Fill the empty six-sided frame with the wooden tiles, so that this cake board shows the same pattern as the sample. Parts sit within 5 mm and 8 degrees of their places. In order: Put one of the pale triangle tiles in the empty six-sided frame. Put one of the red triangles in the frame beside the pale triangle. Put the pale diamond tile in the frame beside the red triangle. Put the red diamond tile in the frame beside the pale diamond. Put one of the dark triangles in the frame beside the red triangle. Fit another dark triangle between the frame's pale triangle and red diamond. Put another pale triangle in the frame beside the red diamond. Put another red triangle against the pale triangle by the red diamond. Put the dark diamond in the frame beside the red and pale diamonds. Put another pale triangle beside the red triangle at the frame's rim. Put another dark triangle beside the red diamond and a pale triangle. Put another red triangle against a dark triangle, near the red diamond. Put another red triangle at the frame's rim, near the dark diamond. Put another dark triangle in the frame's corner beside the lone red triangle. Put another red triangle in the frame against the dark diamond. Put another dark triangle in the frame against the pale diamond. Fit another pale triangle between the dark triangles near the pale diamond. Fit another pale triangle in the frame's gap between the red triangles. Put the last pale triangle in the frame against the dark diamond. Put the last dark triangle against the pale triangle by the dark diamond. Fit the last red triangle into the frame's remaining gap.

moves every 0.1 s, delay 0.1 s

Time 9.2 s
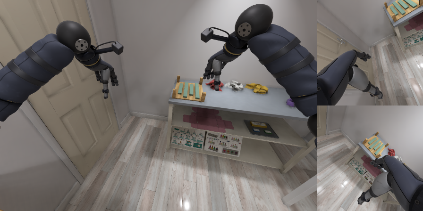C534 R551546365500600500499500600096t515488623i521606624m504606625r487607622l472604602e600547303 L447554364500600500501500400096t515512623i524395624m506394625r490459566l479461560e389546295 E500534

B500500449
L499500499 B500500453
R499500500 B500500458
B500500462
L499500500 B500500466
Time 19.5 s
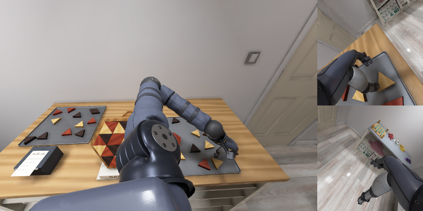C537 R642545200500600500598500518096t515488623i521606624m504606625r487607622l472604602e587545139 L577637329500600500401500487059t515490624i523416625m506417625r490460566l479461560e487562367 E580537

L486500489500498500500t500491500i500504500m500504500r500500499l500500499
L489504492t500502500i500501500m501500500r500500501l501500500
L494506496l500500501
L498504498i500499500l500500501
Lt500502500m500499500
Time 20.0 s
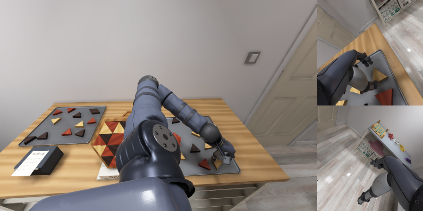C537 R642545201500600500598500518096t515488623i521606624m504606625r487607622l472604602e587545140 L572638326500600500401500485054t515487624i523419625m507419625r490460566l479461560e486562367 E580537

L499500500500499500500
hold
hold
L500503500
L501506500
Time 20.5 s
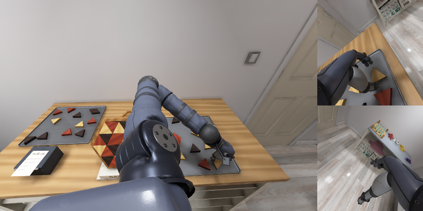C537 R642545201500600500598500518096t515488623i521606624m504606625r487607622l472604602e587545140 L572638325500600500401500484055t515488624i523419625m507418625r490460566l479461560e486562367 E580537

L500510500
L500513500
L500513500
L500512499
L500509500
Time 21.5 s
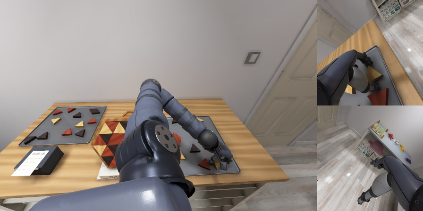C537 R643545201500600500598500518096t515488623i521606624m504606625r487607622l472604602e588545140 L572646326500600500401500484055t515488624i523418625m506418625r490460566l479461560e489565367 E580537

L500500500500501501500t500495500i500505500m500505500
L500496499
L500496499500501500500t500495500
Lt500496500i500505500m500505500
Lt500496500i500505500m500505500
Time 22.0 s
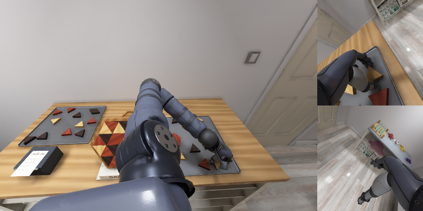C537 R642545200500600500598500518096t515488623i521606624m504606625r487607622l472604602e587545140 L572645325500600500401500486045t515483624i523424625m506424625r490460566l479461560e488565367 E580537

Lt500496500
Lt500501500i500501500m500501500
L500498501t500496499i500502499m500501499r500500499l500500499
L500491501t501491499i500504499m500503499r500500497l501500497
L499482502500498500500t501488498i500505499m500504499
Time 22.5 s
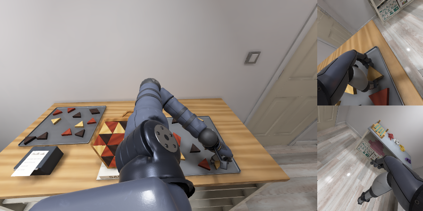C537 R642545201500600500598500518096t515488623i521606624m504606625r487607622l472604602e587545139 L572643325500600500401500486039t515481624i524428625m506427625r490460565l479461559e488564367 E580537

L496473511500495500500r500500497
L492469524500492500500t500490498i499506499m500506498r500500497l501500497
L486475540500490499500m500507498
L480485551500488499500r500500497
L475494556500485500500m500506499r499500497l500500498e466474491
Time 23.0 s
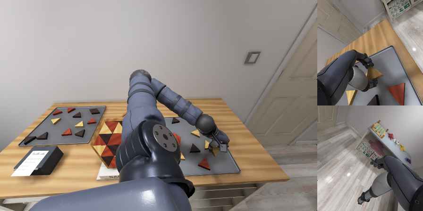C537 R642545201500600500598500518096t515488623i521606624m504606625r487607622l472604602e587545140 L567631338501600500404501473036t515479624i524428625m506428625r491460561l480461555e478555366 E580537

L473498556500484500500e467478490
L471499554500483499500r500499497l500500498
L467500553500481499500
L464500551501480500500
L462500549501480500500r499499499l500499499
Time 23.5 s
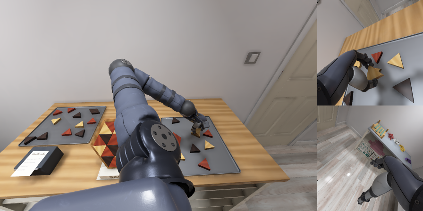C537 R642545201500600500598500518096t515488623i521606624m504606625r487607622l472604602e587545139 L551630367502600500417502444036t515479624i524429625m506428625r491459558l479461553e462543361 E580537

L459500546501479500500
L456500543501479499500
L453500540501479500500r500499499l500499499e478492486
L451500538501479500500
L449500534501479500500
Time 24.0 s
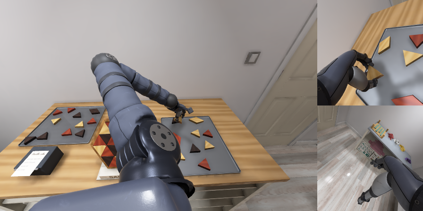C537 R643545200500600500598500518096t515488623i521606624m504606625r487607622l472604602e587545140 L525630393502600502448503414036t515479624i524429625m506428625r490458556l478459551e449535352 E580537

L447499531501480500500
L445499528501481500500
L444500525501482500500
L443500522501483500500
L443500519501485500500
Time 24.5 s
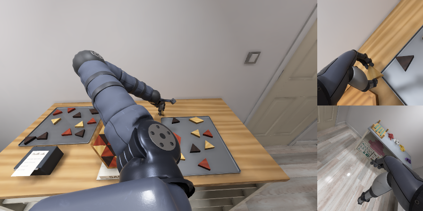C537 R642545201500600500598500518096t515488623i521606624m504606625r487607622l472604602e587545140 L499630407501600504478504403036t515479624i524429625m506428625r490458556l478459551e442532346 E580537

L446502515501487500500
L452504511500489500500
L461507508500492501500
L471509506500494501500
L483511503500496500500
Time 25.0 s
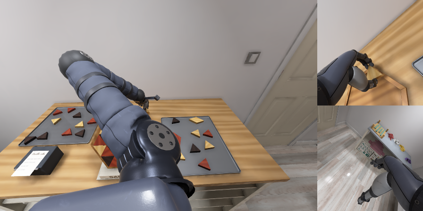C537 R643545201500600500598500518096t515488623i521606624m504606625r487607622l472604602e587545140 L473633413500600505498505400036t515479624i524429625m506428625r490458556l478459551e436531340 E580537

L491510502
L496506501501499501500
hold
L501500499500500500500
hold
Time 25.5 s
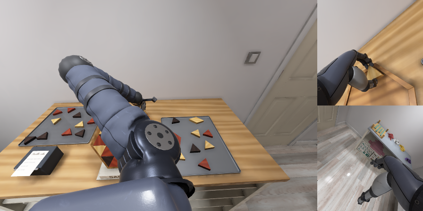C537 R642545201500600500598500518096t515488623i521606624m504606625r487607622l472604602e587545139 L469636414500600506501506400036t515479624i524429625m506428625r490458556l478459551e435534340 E580537

hold
L500506500500499500500
L500513500500498500500
L500514500500498500500
L500510500
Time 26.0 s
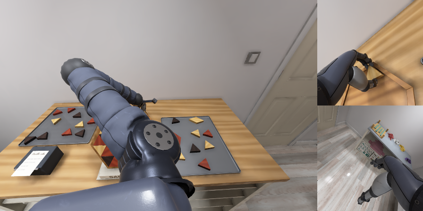C537 R642545200500600500598500518096t515488623i521606624m504606625r487607622l472604602e587545139 L469640414500600505503505400036t515479624i524429625m506428625r490458556l478459551e435538341 E580537

L500506500
L499503500
L500501501t501490499i498506499m501505499r500499499l500499500
hold
L501500501
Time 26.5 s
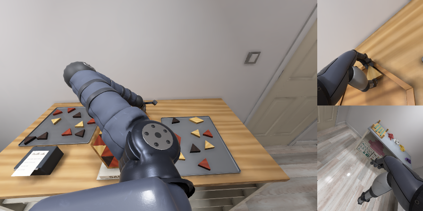C537 R642545201500600500598500518096t515488623i521606624m504606625r487607622l472604602e587545140 L469642414500600505504505400036t515479624i524429625m506428625r490457556l478458551e435539342 E580537

L501500501
Lt501492499i499504500m501504499
Lt501494499i499503500m500503499
Lt501496499m500502499r500500501l501501501
Lt500497499i499502499r500501503l501501502
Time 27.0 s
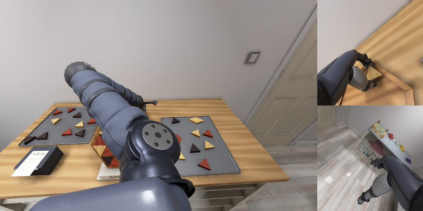C537 R642545201500600500598500518096t515488623i521606624m504606625r487607622l472604602e587545140 L470642414500600505503505400037t516480624i524428626m506428625r490457556l478458551e435540342 E580537

Lt500498500i499501500m500501500r500501502
L500500501t500499500i500501500r500500499l500499500
Lt500500501i500499500m500499500l500500499
Lt500502500i500498500m500498500l500500499
L500497500t500503500i500496500m500496500l500500499
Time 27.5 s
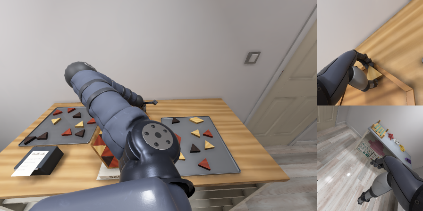C537 R642545201500600500598500518096t515488623i521606624m504606625r487607622l472604602e587545140 L470642415500600505503505400040t515482625i524427625m506427625r490458556l478459552e435540342 E580537

L500490500500501500500t500504499i500495500m500495500
L502481498500503500500t500507500i500491500m501492500r500501502l501501502
L513475489500510500500t500505500i500493500r500502506l501502506
L527474479499517500500t500503500i500496500r500500505
L539482469499524500500m500499500r500501503l500501503
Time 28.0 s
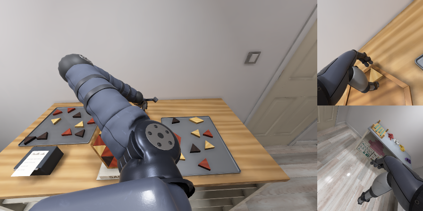C537 R643545201500600500598500518096t515488623i521606624m504606625r487607622l472604602e587545139 L474634412500600505493505400055t515488625i524418626m506419625r490459560l479460555e435533340 E580537

L547492463499529500500r500500502l500500502
L549498460499533500500l500500502
L548500459499535500500r500500502
L546500458499537500500r500500502l500500502
L544500457499538500500
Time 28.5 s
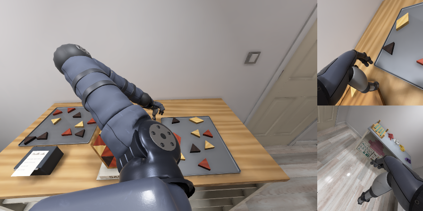C537 R643545201500600500598500518096t515488623i521606624m504606625r487607622l472604602e587545139 L501630389502600503434503425055t515488624i524418626m506418625r490459564l478461559e438525339 E580537

L543500458499538500500r500500502
L542501458499537500500
L540501458499537500500
L538500458499538500500
L538500457499538501500
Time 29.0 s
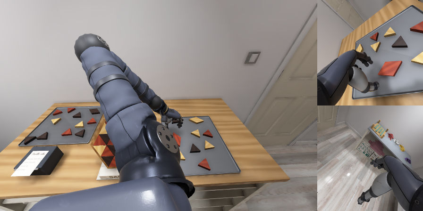C537 R642545201500600500598500518096t515488623i521606624m504606625r487607622l472604602e587545139 L523630366502600501401502485055t515488624i524418626m506418625r490459566l478461560e453520348 E580537

L538500454500537501500
L538500452500537500500
L538500451499536500500
L537501449499534501500
L536503449500532500500e550507513
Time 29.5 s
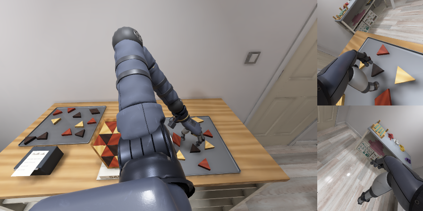C537 R642545201500600500598500518096t515488623i521606624m504606625r487607622l472604602e587545139 L541630343500600500411500545055t515488624i524418626m506418625r490459566l478461560e473518356 E580537

L532509453500528500500
L526516461500523500500
L517523474500517499500
L510526486500512499500
L505521495500506499500
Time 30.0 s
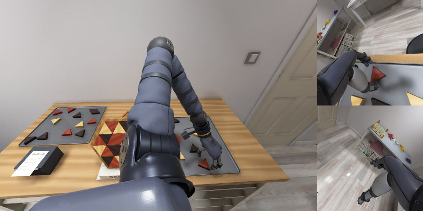C537 R642545201500600500598500518096t515488623i521606624m504606625r487607622l472604602e587545140 L555640323499600500440499580055t515488624i524418626m506418625r490459566l478461560e501528362 E580537

L501513499
hold
L500501500
hold
hold
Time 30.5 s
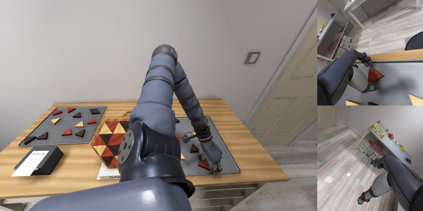C537 R642545201500600500598500518096t515488623i521606624m504606625r487607622l472604602e587545140 L555644322500600500442500581055t515488624i524418626m506418625r490459566l478461560e503531363 E580537

Lt500496500i500503500m500503500
Lt500495500i500505500m500505500
L500502500t500495500i500505500m500505500
L500504500t500496500i500505500m500505500
Lt500496500i500506500m500505500
Lt500496500m500504500
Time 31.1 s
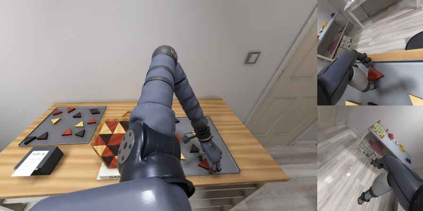C537 R642545201500600500598500518096t515488623i521606624m504606625r487607622l472604602e587545140 L555645322500600500442500581044t515483624i524424626m506424625r490459566l478461560e503532363 E580537

Lt500496500m500503500
L500498500m500501499
L500491500t500493499i499504499m500503499r500500498l501500498
L498482502499499500500t500489498i499505499m500504499r500500497
L494472512499494499500l501499497
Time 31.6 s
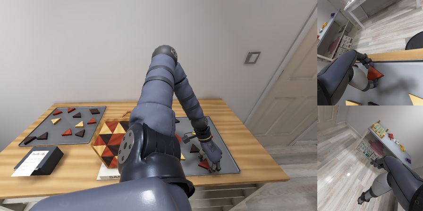C537 R642545200500600500598500518096t515488623i521606624m504606625r487607622l472604602e587545139 L555642323500600500441500581038t515480624i524428625m506427625r490459565l479461559e501529362 E580537

L488468524499490499500t501489498i499507499m500507499r500500497
L479475539499486499500r500500497l501500498
L471486551498483499500l500500498
L467495555498480498500t501491499m500505499r499500497l500500498
L465500555498478498500t500493499i499504499m500504499l500500498
